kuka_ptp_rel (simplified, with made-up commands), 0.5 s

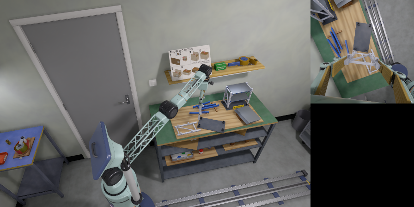R joints 1 -74 9 1 -115 61, -1027 18 377, 0 -2 -100, 88 48 -1, 124. Torso joints 173. Base. Camera 198 819 1678, -46 -57 -68, -73 68 -8

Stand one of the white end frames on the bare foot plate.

PTP_REL {A1 0.02, A2 -3.66, A3 -0.69, A4 0.19, A5 4.25, A6 0.47}
GRIP(113.9)
